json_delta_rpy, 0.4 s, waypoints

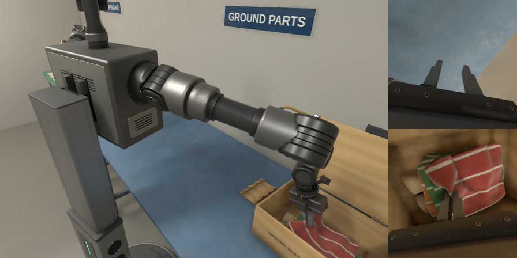R 312 -674 108, 3 -25 -97, -24 -94 23, 4. L 410 380 238, 0 0 -100, -100 0 0, 42. Base. Camera -370 -711 803, 68 54 -49, 62 -79 -1

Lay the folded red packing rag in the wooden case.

{"right": {"position": {"x": 3.4, "y": 12.3, "z": -16.0}, "rotation": {"roll": -1.9, "pitch": 0.5, "yaw": 0.0}, "grip": 0.06}, "left": {"position": {"x": 0.0, "y": 0.1, "z": -0.1}}, "base": {"forward": -0.2, "left": 0.0, "turn_left": 0.0}}
